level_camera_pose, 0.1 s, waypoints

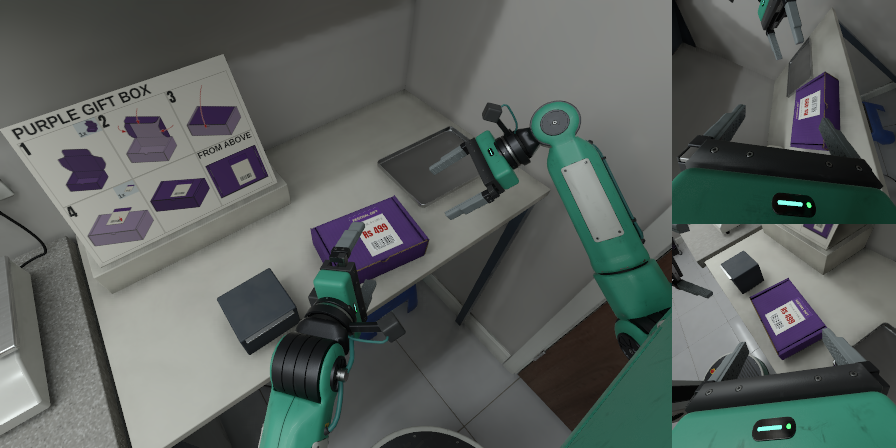R 191 527 487, -76 65 -7, -8 0 100, 110. L 24 507 319, 36 27 89, 17 92 -35, 110. Base. Camera 1616, -3 79 61, 100 4 0
R548632372424565493492500600110 L506627330536527589517592465110 B500500500

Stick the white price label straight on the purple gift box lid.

done
